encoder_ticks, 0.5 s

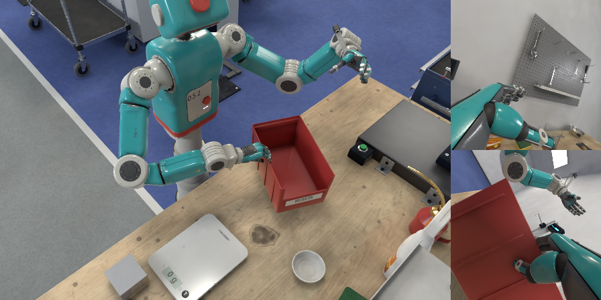R joints 47 43 -66 118 60 -25 -13, 316 33 141, 32 49 -81, 18 81 55, 3, tips 11 25 81, 14 43 81, 4 34 82, -8 35 80, -18 40 72. L joints 49 33 17 94 91 -72 38, 392 201 395, 16 -98 -11, -93 -12 -35, 63, tips 10 8 81, 14 -69 82, 3 -70 83, -8 -70 80, -19 -69 68. Torso joints 469. Camera 725 -478 934, -48 43 -76, 66 75 0
2585,2532,1298,3391,2731,1766,1897,3,11,25,81,14,43,81,4,34,82,-8,35,80,-18,40,72,2601,2425,2241,3119,3088,1228,2475,63,10,8,81,14,-69,82,3,-70,83,-8,-70,80,-19,-69,68,469

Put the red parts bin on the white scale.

2361,2514,1499,3514,2372,1618,2157,0,11,43,73,14,40,81,3,29,79,-8,34,80,-18,38,71,2601,2425,2240,3119,3088,1228,2475,63,10,8,81,14,-69,82,3,-70,83,-8,-70,80,-19,-69,68,470
